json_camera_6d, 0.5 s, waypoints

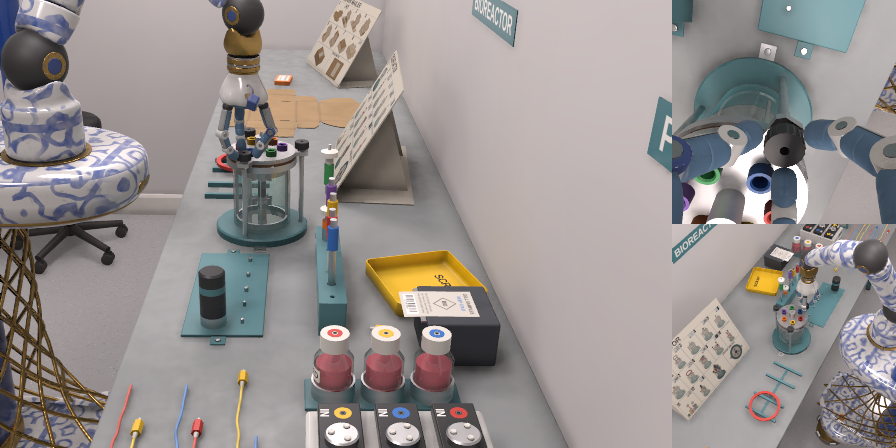R -174 -141 1447, -4 91 41, -97 -13 20, 31, tips 0 -24 146, 21 12 147, -20 12 146. Base. Camera 668, 3 -91 -41
{"arm": {"position": [-0.174, -0.141, 1.447], "rotation": [-0.234, 0.388, -0.891, -0.971, -0.133, 0.197], "gripper": 0.031, "thumb": [0.000, -0.024, 0.146], "index": [0.021, 0.012, 0.147], "middle": [-0.020, 0.012, 0.146]}, "base": [0.000, 0.000, 0.000]}

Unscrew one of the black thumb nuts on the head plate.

{"arm": {"position": [-0.173, -0.137, 1.451], "rotation": [-0.233, 0.388, -0.892, -0.972, -0.133, 0.196], "gripper": 0.009, "thumb": [0.000, -0.021, 0.146], "index": [0.016, 0.010, 0.147], "middle": [-0.016, 0.009, 0.146]}, "base": [0.000, 0.000, 0.000]}
